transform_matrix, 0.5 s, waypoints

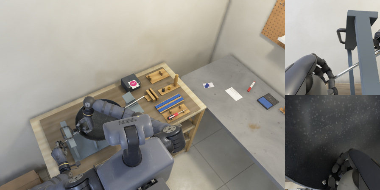R 530 116 168, -1 85 -53, -43 -48 -76, 4, tips 18 33 106, 18 61 107, 6 43 74, -10 40 66, -21 39 59. L 546 236 97, 82 -42 -38, -54 -37 -76, 0, tips 17 -41 105, 19 -56 107, 7 -45 63, -10 -43 56, -22 -41 51. Base. Camera -297 181 1478, 52 -33 -78, -51 -86 2
right matrix: 0.902 -0.432 -0.009 0.530 -0.222 -0.481 0.848 0.116 -0.370 -0.763 -0.530 0.168; gripper: 0.004; thumb: 0.018 0.033 0.106; index: 0.018 0.061 0.107; middle: 0.006 0.043 0.074; ring: -0.010 0.040 0.066; little: -0.021 0.039 0.059
left matrix: -0.172 -0.539 0.824 0.546 -0.831 -0.369 -0.416 0.236 0.529 -0.757 -0.385 0.097; gripper: 0.000; thumb: 0.017 -0.041 0.105; index: 0.019 -0.056 0.107; middle: 0.007 -0.045 0.063; ring: -0.010 -0.043 0.056; little: -0.022 -0.041 0.051
base: 0.000 0.000 0.000

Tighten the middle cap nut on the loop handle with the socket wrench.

right matrix: 0.940 -0.342 -0.006 0.531 -0.177 -0.500 0.848 0.116 -0.293 -0.796 -0.530 0.168; thumb: 0.017 0.033 0.106; index: 0.018 0.061 0.108; middle: 0.006 0.043 0.075; little: -0.021 0.039 0.060
left matrix: -0.144 -0.728 0.671 0.544 -0.817 -0.294 -0.495 0.234 0.558 -0.620 -0.552 0.096; gripper: 0.001; thumb: 0.023 -0.062 0.092; index: 0.028 -0.027 0.074; ring: -0.011 -0.042 0.056; little: -0.021 -0.041 0.052
